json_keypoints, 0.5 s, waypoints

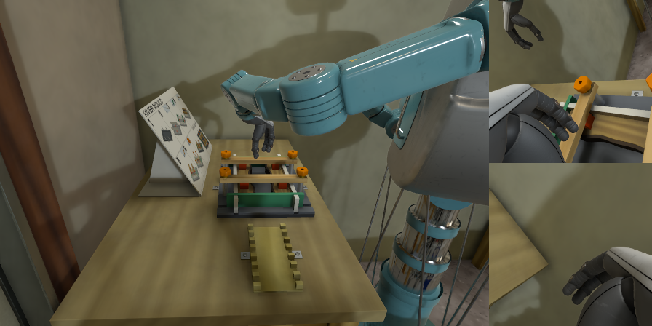R 429 -277 148, 1 -1 -100, 69 -73 1, 47, tips 15 15 124, 21 78 125, 4 78 126. L 490 119 131, 0 1 -100, 11 99 1, 47, tips 15 -16 125, 21 -78 126, 4 -78 126. Base. Camera 186 809 431, 42 -81 -41, -88 -47 2
{"right": {"points": [428.0, -275.5, 267.7, 405.5, -252.1, 147.4, 451.8, -301.0, 148.1], "thumb": [15.0, 15.5, 124.0], "index": [21.3, 78.0, 125.4], "middle": [3.9, 77.7, 125.7]}, "left": {"points": [490.6, 118.0, 251.3, 493.9, 152.3, 131.6, 486.6, 85.8, 131.0], "thumb": [15.2, -16.0, 124.6], "index": [20.9, -77.7, 125.6], "middle": [3.9, -78.0, 125.5]}, "base": [0.0, 0.0, 0.000]}

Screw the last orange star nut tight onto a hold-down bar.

{"right": {"points": [427.9, -275.5, 267.8, 405.3, -251.9, 147.4, 451.9, -301.1, 148.1], "thumb": [14.5, 15.4, 124.0], "index": [20.7, 78.2, 125.3], "middle": [3.8, 77.8, 125.6]}, "left": {"points": [541.3, 117.8, 251.0, 525.0, 147.7, 131.2, 557.0, 89.0, 130.8], "thumb": [15.9, -15.5, 124.7], "index": [20.3, -78.2, 125.6], "middle": [4.1, -78.0, 125.6]}, "base": [0.1, 0.0, 0.000]}
